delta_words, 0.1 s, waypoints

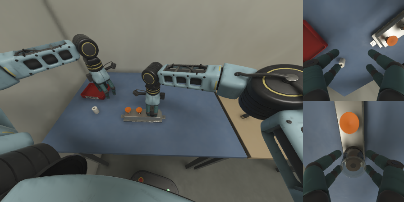R 7 440 313, 0 100 -1, 11 1 99, 48, tips 19 -32 131, 19 32 131, -19 32 131, -19 -33 131. L -233 372 380, 0 100 0, 73 -1 -69, 58, tips 19 37 131, 19 -37 131, -19 -37 131, -19 37 131. Base. Camera 522, 0 77 64, 100 0 0

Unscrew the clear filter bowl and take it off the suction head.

R left 1 cw 36 open 1t500499499i500500500m500500500r500500500 L right 0 open 1t500500500i500500500m500500500r500500500 B500500500
